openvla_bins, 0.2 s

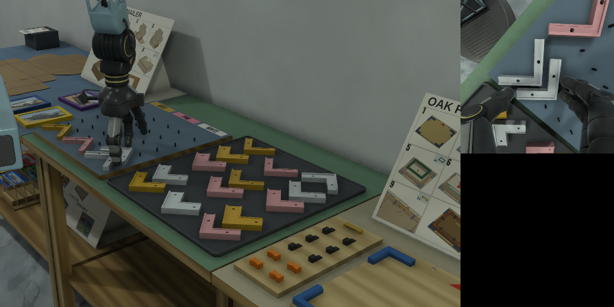R -281 -14 1649, 0 91 42, 11 -41 90, 87, tips 0 -57 175, 30 53 178, 0 54 178, -30 114 165. Base. Camera 693, 1 -92 -40

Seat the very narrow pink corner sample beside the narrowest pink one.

136 118 123 128 142 134 149 128 128 128 128 129 128 128 128 128 128 134 124 128 128 128
